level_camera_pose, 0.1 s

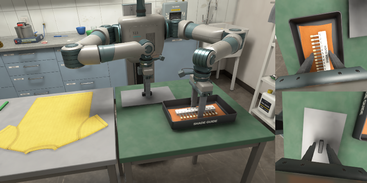R 27 497 873, 0 100 0, 12 0 -99, 46. L 248 499 688, 0 100 0, -14 0 99, 63. Base. Camera 524, -3 48 88, 100 5 0
R507624468500600500512500401046 L562625422500600500486500599063 B500500500

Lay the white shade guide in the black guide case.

L562625422500600500486500599060
